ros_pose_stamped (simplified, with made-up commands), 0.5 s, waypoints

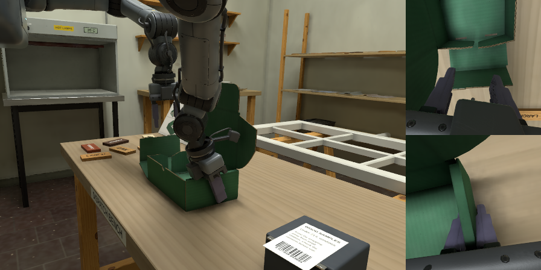R 489 -208 24, 39 3 -92, 5 -100 -1, 14. L 450 57 167, 6 -1 -100, -97 22 -6, 55. Camera 124 -830 339, 44 87 -22, 89 -45 2
right_pose: {position: {x: 0.4893, y: -0.2080, z: 0.0241}, orientation: {x: -0.980, y: -0.024, z: -0.199, w: 0.009}}
right_gripper: {position: 0.0140}
left_pose: {position: {x: 0.4500, y: 0.0572, z: 0.1668}, orientation: {x: -0.623, y: 0.782, z: -0.020, w: 0.020}}
left_gripper: {position: 0.0545}

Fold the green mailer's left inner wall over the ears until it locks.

right_pose: {position: {x: 0.4870, y: -0.2054, z: 0.0184}, orientation: {x: -0.976, y: -0.024, z: -0.214, w: 0.012}}
right_gripper: {position: 0.0105}
left_pose: {position: {x: 0.4366, y: 0.1438, z: 0.1631}, orientation: {x: -0.345, y: 0.934, z: -0.066, w: 0.062}}
